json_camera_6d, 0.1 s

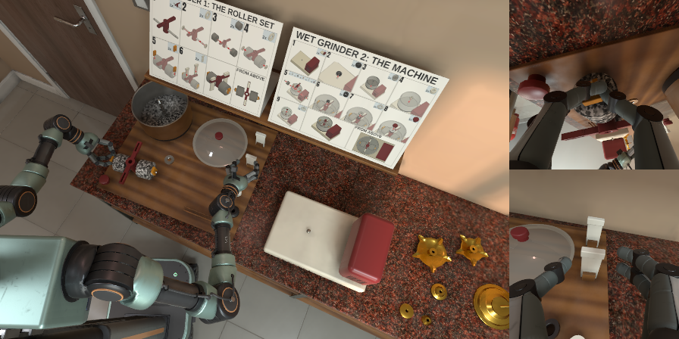R -33 -20 1268, 34 -62 71, 94 20 -27, 58, tips 0 -38 146, 12 37 146, -12 37 146. L -599 -50 1354, 51 47 72, 55 -82 14, 4, tips 0 15 145, 12 7 141, -12 -20 146. Base. Camera 1300, 0 -38 -92
{"right": {"position": [-0.033, -0.020, 1.268], "rotation": [-0.029, -0.763, -0.646, 0.941, 0.197, -0.275], "gripper": 0.058, "thumb": [0.000, -0.038, 0.146], "index": [0.012, 0.037, 0.146], "middle": [-0.012, 0.037, 0.146]}, "left": {"position": [-0.599, -0.050, 1.354], "rotation": [-0.657, -0.325, 0.680, 0.554, -0.820, 0.143], "gripper": 0.004, "thumb": [0.000, 0.015, 0.145], "index": [0.012, 0.007, 0.141], "middle": [-0.012, -0.020, 0.146]}, "base": [0.000, 0.000, 0.000]}

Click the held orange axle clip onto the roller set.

{"right": {"position": [-0.033, -0.021, 1.269], "rotation": [-0.029, -0.763, -0.645, 0.941, 0.197, -0.275], "gripper": 0.058, "thumb": [0.000, -0.038, 0.146], "index": [0.012, 0.037, 0.146], "middle": [-0.012, 0.037, 0.147]}, "left": {"position": [-0.599, -0.046, 1.361], "rotation": [-0.661, -0.324, 0.677, 0.554, -0.819, 0.149], "gripper": 0.000, "thumb": [0.000, -0.002, 0.138], "index": [0.012, 0.008, 0.139], "middle": [-0.012, 0.002, 0.138]}, "base": [0.000, 0.000, 0.000]}
